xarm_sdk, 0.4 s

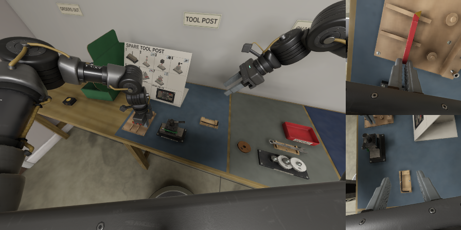R 506 -269 244, 17 55 -82, 96 -29 0, 50. L 491 112 32, 0 0 -100, 95 -30 0, 6. Base. Head -4 51. Camera 126 -6 559, 62 -5 -78, -8 -100 0
right.set_servo_cartesian([506.3, -269.3, 243.6, 179.9, -34.9, 72.9])
right.set_gripper_position(388)
left.set_servo_cartesian([490.9, 112.1, 31.8, -179.8, 0.2, 72.5])
left.set_gripper_position(50)
base.move(0.0, 0.0, 0.0)
head.move(-4.3, 51.4)

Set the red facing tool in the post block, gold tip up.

right.set_servo_cartesian([505.9, -269.3, 243.9, 179.9, -34.9, 72.9])
left.set_servo_cartesian([494.0, 95.8, 58.6, -179.8, 0.3, 43.7])
left.set_gripper_position(0)
base.move(-0.1, 0.0, 0.0)
